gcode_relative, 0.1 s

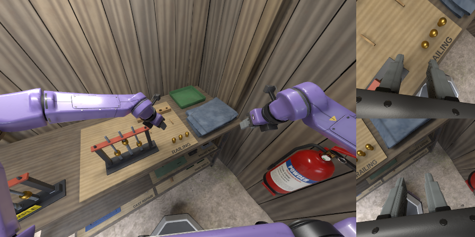R 423 -319 315, 43 0 -90, 0 -100 0, 32. L 539 50 219, 33 -26 -91, -62 -78 0, 40. Base. Head -5 46. Camera 131 -7 683, 69 -6 -72, -9 -100 0

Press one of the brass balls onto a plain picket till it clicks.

T2 G91 G1 X2.8 Y-13.1 Z-20.0 A0.5 B0.0 C2.6 S39.8
